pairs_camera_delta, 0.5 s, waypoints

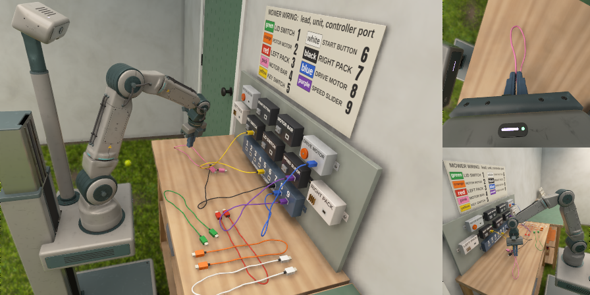R -146 -16 1342, -25 75 62, 69 -31 65, 3. Base. Camera 1562, 7 -87 -48

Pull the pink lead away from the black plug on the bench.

position x=-80 y=-4 z=+6 rotation rx=+1.1 ry=-13.9 rz=-7.3 grip=-3 | base forward=+0 left=+0 turn_left=+0.0
